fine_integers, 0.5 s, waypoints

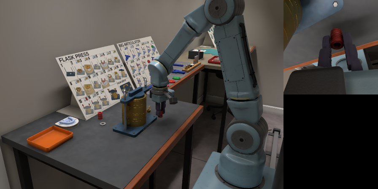R 412 -55 52, 0 0 -100, -26 -96 0, 20. Camera 4 786 483, 47 -81 -35, -86 -51 0
41190,-5520,5197,-31112,4178,0,1953

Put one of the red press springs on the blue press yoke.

43508,-5749,18135,-31013,5174,-25,0
